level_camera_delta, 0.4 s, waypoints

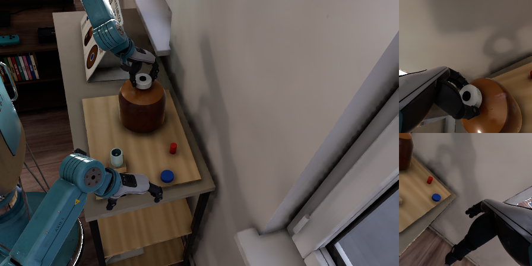R -58 786 423, 0 100 0, 94 0 34, 96, tips 15 -12 123, 21 106 124, 4 106 125. L -79 758 856, 0 100 0, -78 0 -63, 50, tips 15 -12 125, 24 -77 126, 6 -78 125. Camera 955, 11 76 65, 99 -14 0

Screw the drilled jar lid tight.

R500500500500500500500 L500500499499588500485t501467493i498517497m500515496
